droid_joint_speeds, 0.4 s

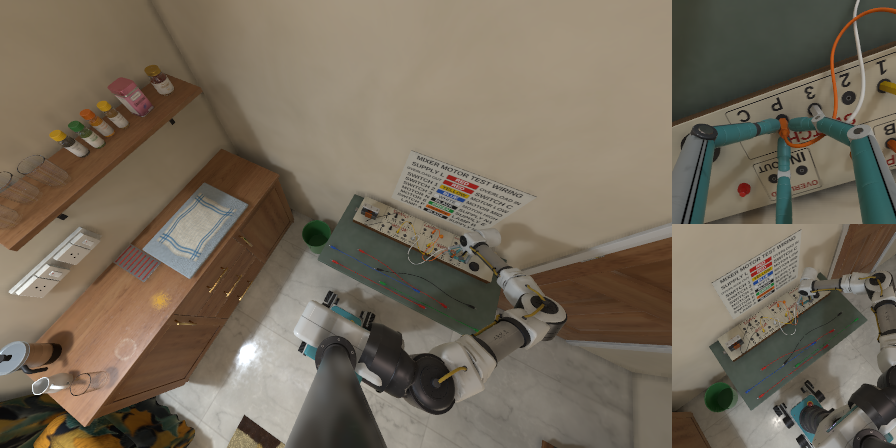R joints 82 45 -117 77 89 -53 -5, 634 -371 835, 6 1 -100, 76 65 5, 12, tips 0 -12 200, 11 6 199, -11 6 200. Torso joints 489. Base. Camera 33 20 1992, 37 20 -91, 46 -89 -1

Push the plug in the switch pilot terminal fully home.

[-0.02, -0.01, 0.01, -0.03, 0.00, 0.01, -0.01, 1.00, 0.000, 0.016, -0.004, -0.017, -0.008, -0.006, 0.019, -0.011, -0.008, 0.000, 0.000, 0.000, 0.000]
